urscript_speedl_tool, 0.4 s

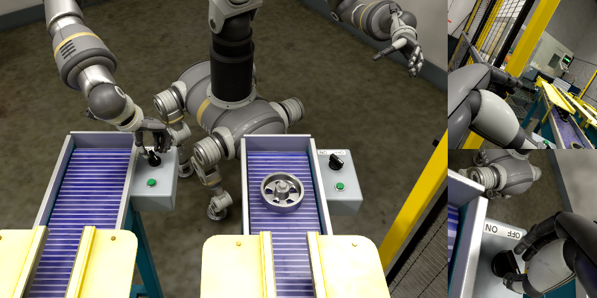R -176 731 654, 10 95 -29, 56 19 81, 25, tips 13 21 104, 18 58 105, 3 58 105, -11 58 102, -24 59 92. L 421 607 841, -75 19 -63, -58 28 77, 81, tips 13 10 103, 18 -89 104, 3 -89 105, -11 -90 102, -24 -88 86. Camera 770, 0 74 67, 100 0 0

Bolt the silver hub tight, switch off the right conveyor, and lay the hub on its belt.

speedl(in_tool([-0.055, -0.007, -0.095, 0.00, 0.05, 0.30]), a=5) # right
rq_move(177) # right
set_thumb([0.000, 0.000, 0.000]) # right
set_index([0.000, 0.000, 0.000]) # right
set_middle([0.000, 0.000, 0.000]) # right
set_ring([0.000, 0.000, 0.000]) # right
set_little([0.002, 0.000, 0.000]) # right
speedl(in_tool([0.000, 0.000, 0.000, 0.00, 0.00, 0.00]), a=5) # left
rq_move(0) # left
set_thumb([0.000, 0.000, 0.000]) # left
set_index([0.000, 0.000, 0.000]) # left
set_middle([0.000, 0.000, 0.000]) # left
set_ring([0.000, 0.000, 0.000]) # left
set_little([0.000, 0.000, 0.000]) # left
